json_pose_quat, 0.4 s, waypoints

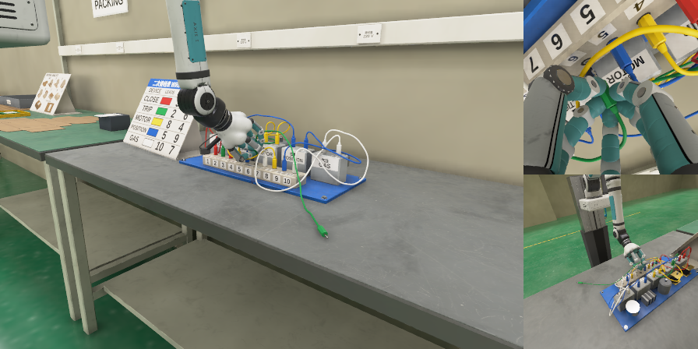R 686 -87 93, 82 -7 -56, 56 -4 83, 14, tips 0 -21 144, 11 -4 147, 8 9 145, -7 9 145, -11 -3 147. Camera -80 -672 302, 77 57 -29, 59 -80 2
{"arm": {"position": [0.686, -0.087, 0.093], "rotation": [0.344, 0.649, 0.601, 0.317], "gripper": 0.014, "thumb": [0.000, -0.021, 0.144], "index": [0.011, -0.004, 0.147], "middle": [0.008, 0.009, 0.145], "ring": [-0.007, 0.009, 0.145], "little": [-0.011, -0.003, 0.147]}}

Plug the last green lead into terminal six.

{"arm": {"position": [0.685, -0.087, 0.081], "rotation": [0.338, 0.651, 0.603, 0.313], "gripper": 0.012, "thumb": [0.000, -0.001, 0.132], "index": [-0.022, 0.008, 0.119], "middle": [-0.012, -0.016, 0.121], "ring": [0.012, -0.018, 0.120], "little": [0.024, 0.008, 0.117]}}
